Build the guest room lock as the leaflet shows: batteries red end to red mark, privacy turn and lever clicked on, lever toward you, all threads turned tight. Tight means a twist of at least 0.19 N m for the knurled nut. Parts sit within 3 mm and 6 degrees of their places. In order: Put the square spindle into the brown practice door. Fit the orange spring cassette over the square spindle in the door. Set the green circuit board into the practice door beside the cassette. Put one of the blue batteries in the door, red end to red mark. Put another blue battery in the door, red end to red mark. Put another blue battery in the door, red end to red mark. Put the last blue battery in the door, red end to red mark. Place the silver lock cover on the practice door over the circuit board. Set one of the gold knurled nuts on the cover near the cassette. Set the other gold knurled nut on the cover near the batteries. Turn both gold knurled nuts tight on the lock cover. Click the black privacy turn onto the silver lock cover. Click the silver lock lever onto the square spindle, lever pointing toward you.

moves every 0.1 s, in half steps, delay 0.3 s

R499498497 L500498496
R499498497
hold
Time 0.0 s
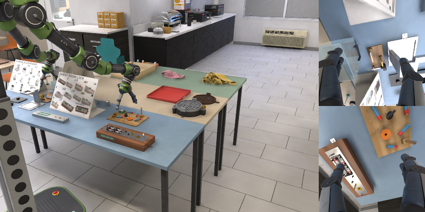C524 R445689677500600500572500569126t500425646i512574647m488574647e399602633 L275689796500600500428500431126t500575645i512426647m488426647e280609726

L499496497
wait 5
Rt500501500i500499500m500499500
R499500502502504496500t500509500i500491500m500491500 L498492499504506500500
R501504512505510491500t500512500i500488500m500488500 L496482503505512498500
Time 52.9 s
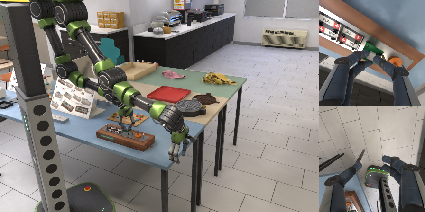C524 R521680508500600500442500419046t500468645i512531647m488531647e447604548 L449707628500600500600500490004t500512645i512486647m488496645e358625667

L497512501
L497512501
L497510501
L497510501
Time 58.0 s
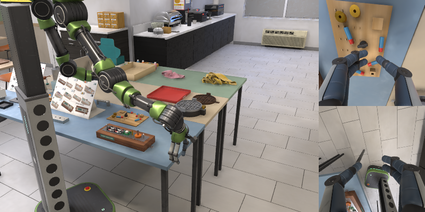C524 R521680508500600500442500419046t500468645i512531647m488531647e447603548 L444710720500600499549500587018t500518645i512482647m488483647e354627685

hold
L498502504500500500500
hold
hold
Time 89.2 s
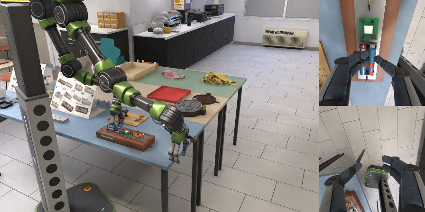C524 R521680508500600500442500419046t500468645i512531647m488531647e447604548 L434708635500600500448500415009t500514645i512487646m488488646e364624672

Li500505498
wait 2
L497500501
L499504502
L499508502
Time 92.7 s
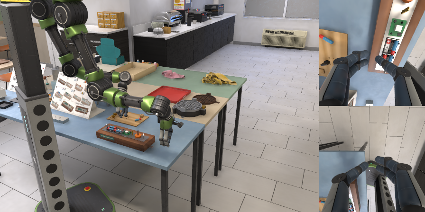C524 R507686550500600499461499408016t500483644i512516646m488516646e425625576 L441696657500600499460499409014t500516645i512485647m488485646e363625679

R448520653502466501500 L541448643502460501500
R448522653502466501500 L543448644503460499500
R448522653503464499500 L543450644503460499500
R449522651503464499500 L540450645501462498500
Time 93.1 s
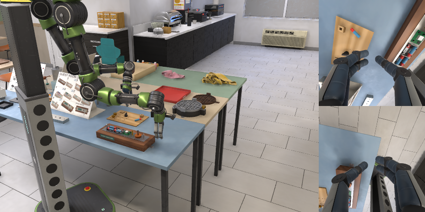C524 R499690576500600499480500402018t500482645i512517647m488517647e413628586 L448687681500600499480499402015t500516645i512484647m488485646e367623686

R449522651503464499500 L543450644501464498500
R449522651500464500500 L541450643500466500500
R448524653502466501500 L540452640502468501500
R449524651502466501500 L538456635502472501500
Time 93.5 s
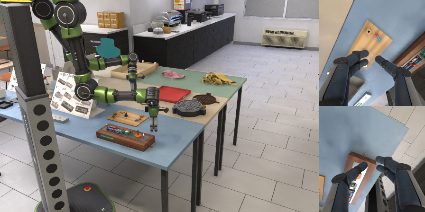C524 R490694602500600499501499400018t500482645i512517647m488517647e404630591 L456678706500600499504499400015t500516645i512484647m488485646e374619695

R449524651503468499500 L533462619503478499500
R449524651503468499500 L526466597501484498500
R451526652503468499500 L519474568501490498500
R451526652502470501500 L511482544501494498500
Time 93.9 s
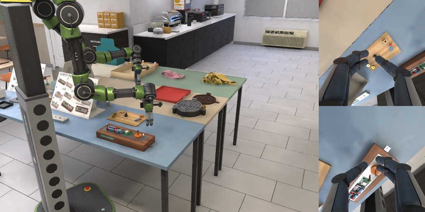C524 R483697625500600499519499402019t500482645i512517647m488517647e402630592 L462671727500600499521499402015t500516645i512484647m488485646e383611707

R451528652502472501500 L504490522
R450528650502474501500
R451530648504478500500
R453532643504480500500 L498498499
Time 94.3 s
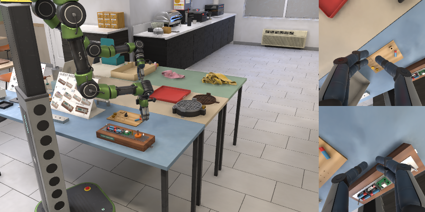C524 R474703654500600499539499408019t500482645i512517647m488517647e406629596 L468666744500600499530499405015t500516645i512484647m488485646e389603715

R461532624502484501500
R468530601502488501500
R479524568
R486518540
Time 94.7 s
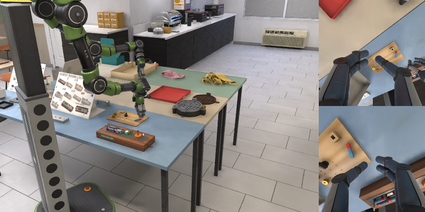C524 R466707676500600499551499414019t500482645i512517647m488517647e414627607 L468666745500600500531500405015t500516645i512484647m488485646e389602716

R493512519
R496506507
hold
R500500500
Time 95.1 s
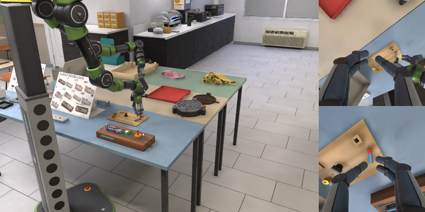C524 R461713693500600499557499418019t500482645i512517647m488517647e419623618 L468666746500600500530500405015t500516645i512484647m488485646e389602716

hold
hold
R498498499
hold
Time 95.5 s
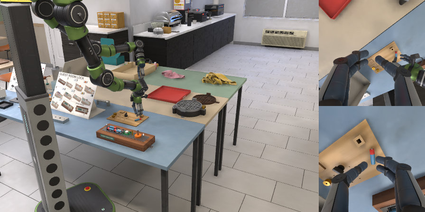C524 R460714695500600500556500417019t500482645i512517647m488517647e420623619 L468666745500600500530500405015t500516645i512484647m488485646e389602716

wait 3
R499500497 L497498496
R500500496
hold
L499498497
hold
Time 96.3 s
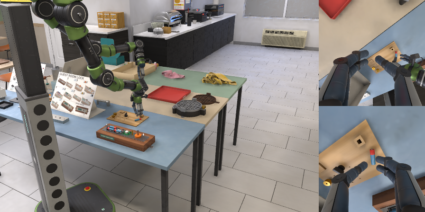C524 R461714695500600500556500417019t500482645i512517647m488517647e420623619 L468666745500600500530500405015t500516645i512484647m488485646e389602716

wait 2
R498504499
R499512497
R500526496500498500500
R502536496
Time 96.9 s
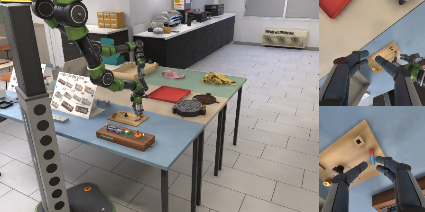C524 R461714694500600500556500417019t500482645i512517647m488517647e420623619 L468666745500600500530500405015t500516645i512484647m488485646e389602716

R501538498
R499536497
R498528499
R498520499
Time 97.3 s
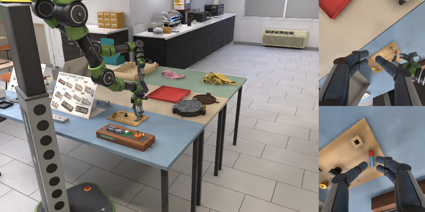C524 R461718694500600500557500418019t500482645i512517647m488517647e422622621 L468666745500600500530500405015t500516645i512484647m488485646e389602716

R498510499
hold
hold
Rt500504500i500496500m500496500
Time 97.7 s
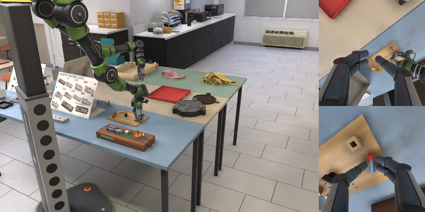C524 R461724694500600500557500418019t500482645i512517647m488517647e425619625 L468666745500600500530500405015t500516645i512484647m488485646e389602716

Ri500495500m500495500
Rt500504500
Rt500505500i500495500m500495500
Rt500499500i500498500m500495500
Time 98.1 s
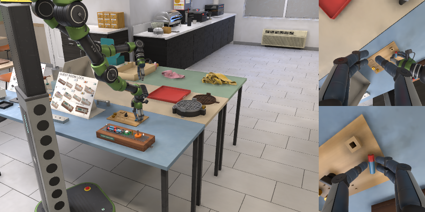C524 R461724694500600500557500418018t500482645i512517647m488517647e426619625 L468666745500600500530500405015t500516645i512484647m488485646e389602716

Rt500503499i500498499m500498499
Rt500506497i500495498m500496498
hold
Rt500507497m500496498
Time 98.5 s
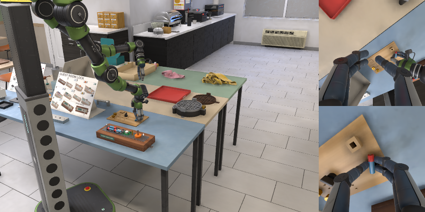C524 R461724694500600500557500418011t500485646i512513647m488513647e426619625 L468666745500600500530500405015t500516645i512484647m488485646e389602716

hold
Rt500506498
hold
hold
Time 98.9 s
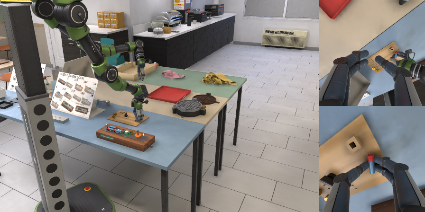C524 R461724694500600500557500418010t500485645i512512646m488512646e426619625 L468666745500600500530500405015t500516645i512484647m488485646e389602716

R497490496
R496480495
R492462485500506500500
R484450465500514500500
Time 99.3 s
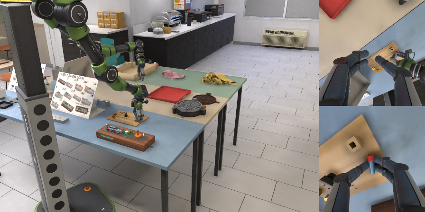C524 R461724694500600500557500418010t500486645i512512646m488512646e426619625 L468666745500600500530500405015t500516645i512484647m488485646e389602716

R470442435500532500500
R457442408500552500500
R446444387500572500500
R440450372500588500500
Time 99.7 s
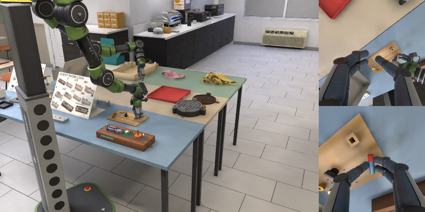C524 R460718691500600500553500415010t500486645i512512647m488512646e420623619 L468666745500600500530500405015t500516645i512484647m488485646e389602716

R438458367500596500500
R436464366501598498500
R439474369501592498500
R442482378501580498500
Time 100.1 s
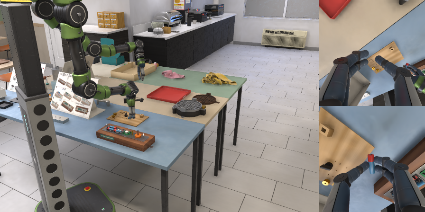C524 R451710672500600500514500401010t500486645i512512647m488512646e401630596 L468666745500600500530500405015t500516645i512484647m488485646e389602716

R450496393500560500500
R459506414500542500500
R474514442498524499500
R485516468
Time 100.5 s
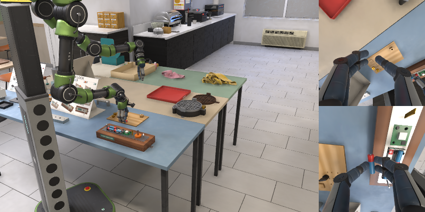C524 R441705650500600500463500407010t500486645i512512647m488512646e382627573 L468666745500600500530500405015t500516645i512484647m488485646e389602716

R492512485
R497508494
hold
hold
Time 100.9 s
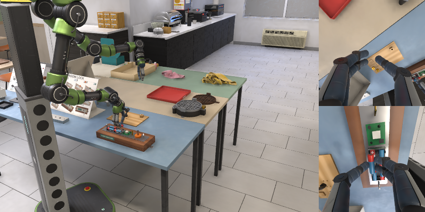C524 R437708641500600500450500413010t500486645i512512647m488512646e374623565 L468666745500600500530500405015t500516645i512484647m488485646e389602716

R496500498
hold
hold
hold
hold
